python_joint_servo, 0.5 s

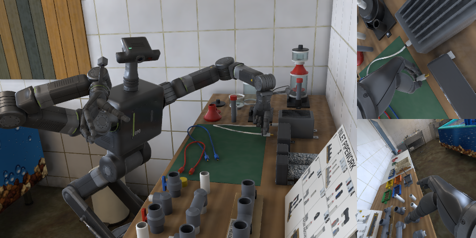R joints 37 117 20 139 -103 102 -19, 365 -413 306, 87 -10 -49, -16 -99 -7, 96, tips 15 -12 123, 21 106 124, 4 106 125, -13 107 122, -28 104 102. L joints 126 53 -113 89 -74 92 -34, 534 306 43, 18 -53 -83, 36 -75 56, 8, tips 15 -34 124, 24 -58 126, 6 -57 125, -10 -43 56, -22 -42 51. Torso joints 170. Base. Camera 1102 -1052 669, -57 75 -35, 81 58 -7
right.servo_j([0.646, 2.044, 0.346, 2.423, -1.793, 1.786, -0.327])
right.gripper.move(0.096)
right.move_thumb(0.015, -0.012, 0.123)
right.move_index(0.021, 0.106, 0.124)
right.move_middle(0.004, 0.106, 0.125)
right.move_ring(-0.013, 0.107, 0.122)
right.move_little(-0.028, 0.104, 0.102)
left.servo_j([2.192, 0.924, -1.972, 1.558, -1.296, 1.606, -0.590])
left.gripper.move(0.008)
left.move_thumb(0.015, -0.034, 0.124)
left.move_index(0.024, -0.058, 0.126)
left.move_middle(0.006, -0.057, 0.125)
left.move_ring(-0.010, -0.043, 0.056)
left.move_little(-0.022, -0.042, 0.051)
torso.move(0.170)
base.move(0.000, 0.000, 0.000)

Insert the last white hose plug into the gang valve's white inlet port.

left.servo_j([2.190, 0.917, -1.970, 1.538, -1.301, 1.600, -0.576])
left.gripper.move(0.000)
left.move_thumb(0.018, -0.060, 0.114)
left.move_index(0.021, -0.044, 0.120)
left.move_middle(0.005, -0.045, 0.119)
left.move_little(-0.022, -0.042, 0.052)
